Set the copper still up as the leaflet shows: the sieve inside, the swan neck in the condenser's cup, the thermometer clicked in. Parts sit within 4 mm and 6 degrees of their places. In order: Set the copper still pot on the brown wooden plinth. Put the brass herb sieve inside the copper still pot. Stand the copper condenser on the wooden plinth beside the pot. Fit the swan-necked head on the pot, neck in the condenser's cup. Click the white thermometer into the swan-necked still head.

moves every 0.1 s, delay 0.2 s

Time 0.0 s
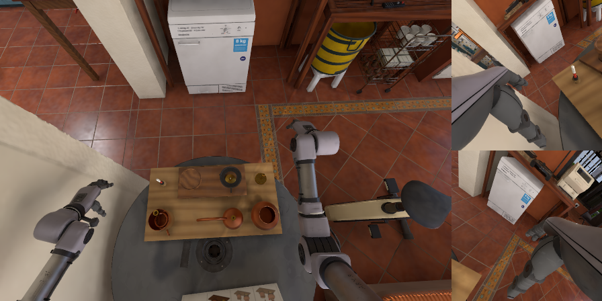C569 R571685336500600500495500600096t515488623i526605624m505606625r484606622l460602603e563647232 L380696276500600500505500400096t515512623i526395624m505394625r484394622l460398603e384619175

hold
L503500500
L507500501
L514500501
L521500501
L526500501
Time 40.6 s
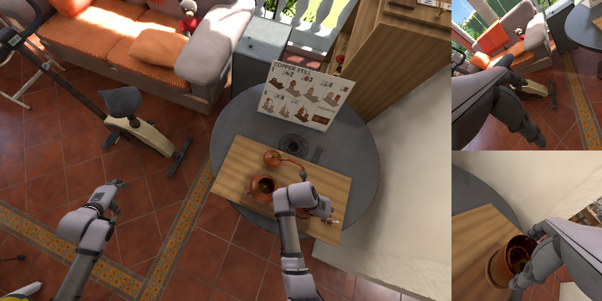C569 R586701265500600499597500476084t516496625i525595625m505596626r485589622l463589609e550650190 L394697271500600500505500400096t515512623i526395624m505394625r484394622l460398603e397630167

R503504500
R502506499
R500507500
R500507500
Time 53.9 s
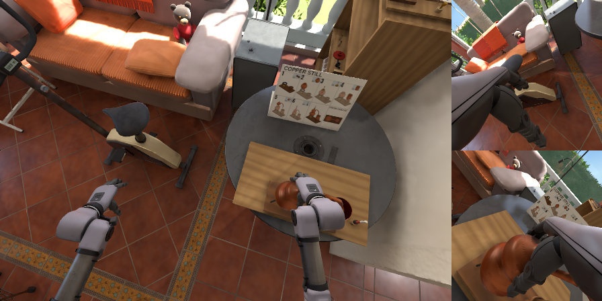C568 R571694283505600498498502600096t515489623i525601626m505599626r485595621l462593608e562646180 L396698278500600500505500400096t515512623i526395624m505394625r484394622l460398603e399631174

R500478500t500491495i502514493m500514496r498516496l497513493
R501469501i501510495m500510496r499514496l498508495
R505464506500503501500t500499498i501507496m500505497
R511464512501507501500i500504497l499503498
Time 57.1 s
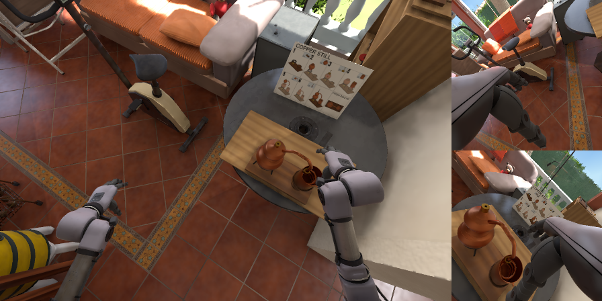C569 R583669300500600500520500598096t515480618i527614620m505614621r483614617l459608599e583649201 L393700277500600500506500400096t515512623i526395624m505394625r484394622l460398603e395634176

B483488510
B492494505
hold
hold
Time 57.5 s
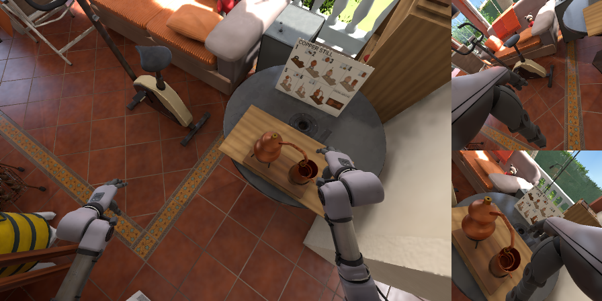C569 R585666296500600500521500598096t515480618i527614620m505614621r483614617l459609598e586646196 L395697274500600500505500400096t515512623i526395624m505394625r484394622l460398603e398631172

hold
hold
hold
hold
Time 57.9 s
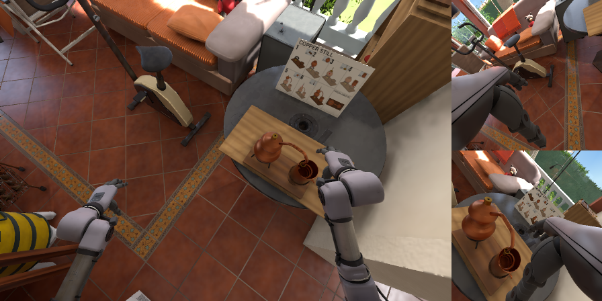C569 R585666296500600500521500598096t515480618i527614620m505614621r483614617l459609598e586646196 L395697275500600500505500400096t515512623i526395624m505394625r484394622l460398603e398631171

R503505499500502500500t500501502i500496502m500498502r500498502l501498502
R508511497501504500500t500505504i499493504m500494504r501494504l501495504
R514520495501507499500t500508505i499491505m500491504r501491504l502492506
R519526493501510499500t500505503i499490504m500489503r501490503l502491505
R523533492502512499500t500503501i499489502m500489501r501490501l502492505
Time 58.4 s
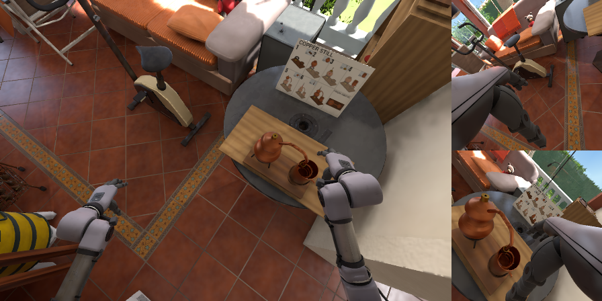C569 R588671295500600501527499596096t515484622i526608623m505608624r484609620l460605602e588645193 L395697275500600500505500400096t515512623i526395624m505394625r484394622l460398603e398631171

R528539491502514499500t500505501i499490500m500489500r501490500l501493503
R529542490502515498500t500508502i500494499m500489500r501489500l501496502
R528541491502516498500t500510502m500490500r501489500
R529542490503516498500t500502500i500496499m500490500r501489500l500499501
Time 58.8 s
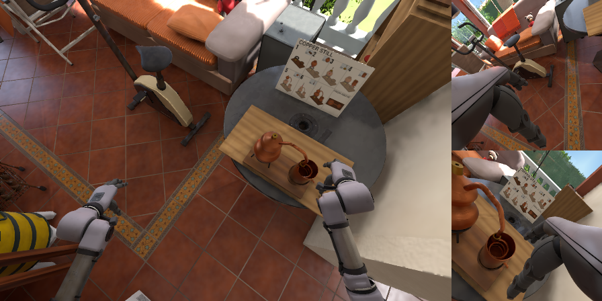C569 R600689290502600503544497590088t515490623i525592626m505594625r485595621l462595606e591645185 L396700272500600500505500400096t515512623i526395624m505394625r484394622l460398603e400634169

R529541490503515499500t500492498i499493500m500489500r501490500l501496502
R529543490502516499500t500493499i499491500m500495500r500495500l501493503
R528541491502516498500t500501500i499490500m500495500r500495500l502491502
R523535492502513498500t500508501i500496500m500497500r500496500l502490501
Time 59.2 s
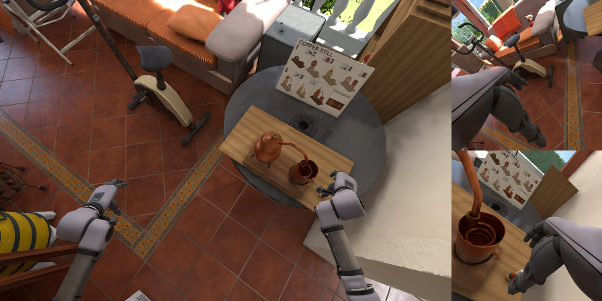C569 R612707286504600505564493577080t515488623i524585626m505582625r486583622l463591608e591646184 L396700272500600500505500400096t515512623i526395624m505394625r484394622l460398603e400634169

R520528493502510499500t500509501i500497500l501495500
R515520495501508499500t500510501l501496500
R510513497501505499500t500510500l501497500
R504506499t500511500
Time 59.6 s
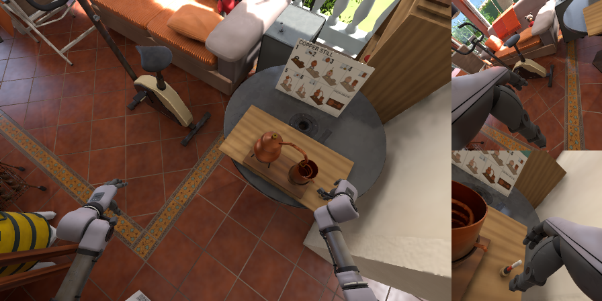C569 R621719283507600506575491566065t515499625i523579626m505579625r486579622l465582609e589647187 L396700272500600500505500400096t515512623i526395624m505394625r484394622l460398603e400634169

R501502500500501500500t499510500
Rt499505500i500499500
Rt500508499i500494499m500497499
R500501500t500501500i500498500m500498500r500498500l500499500
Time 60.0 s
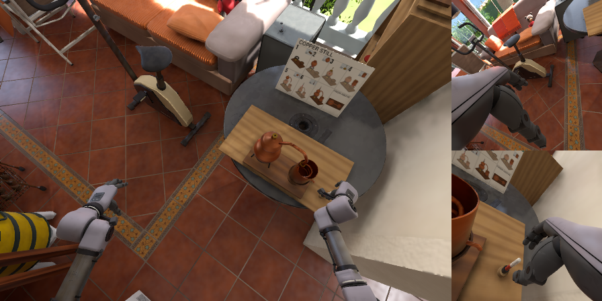C569 R622721283507600507576490564053t515510625i523579626m505579625r486579622l465579609e589647187 L396700272500600500505500400096t515512623i526395624m505394625r484394622l460398603e400634169

R500507500t500503500i500496500m500495500r500495500l501496500
R500515500t500505500i500496500m500496500l501496500
R500527500t500505500i499495500m500495500r500495500l501496500
R500536500t500505500i500495500m500495500r500495500l501496500
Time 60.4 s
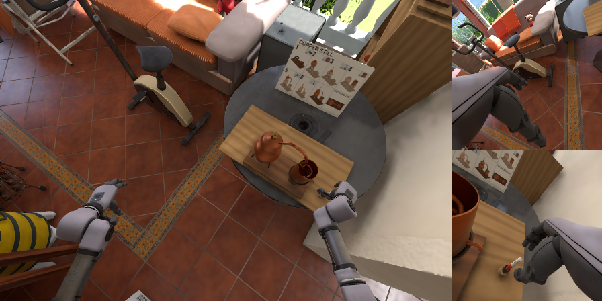C569 R622724283507600506576490564043t515515624i523573625m505574625r487575622l466576609e588648189 L396700272500600500505500400096t515512623i526395624m505394625r484394622l460398603e400634169

R500540500t500505500i500495500m500495500r500495500l501496500
R499539500t500505500i499495500m500495500r500495500l501496500
R499530500t500505500i500495500m500495500r500495500l501495500
R500519500t500505500i500495500m500495500r500495500l501495500
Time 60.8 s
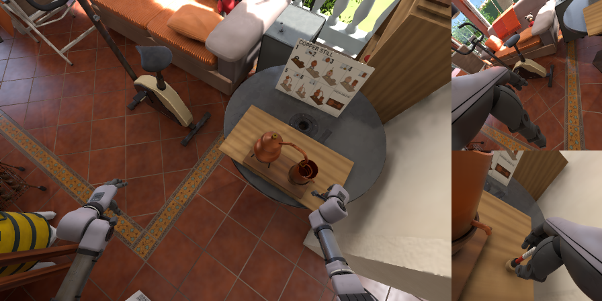C569 R622739283507600506576490564031t515522624i522567625m505568625r487569622l467571609e583651197 L396700272500600500505500400096t515512623i526395624m505394625r484394622l460398603e400634169

R500509500t500505500i499495500m500495500r500495500l501495500
Rt500505500i499495500m500495500r500495500l501495500
Rt500505500i499494500m500495500r500495500l501494500
Rt500505500i499494500m500500499r500495500l501495500
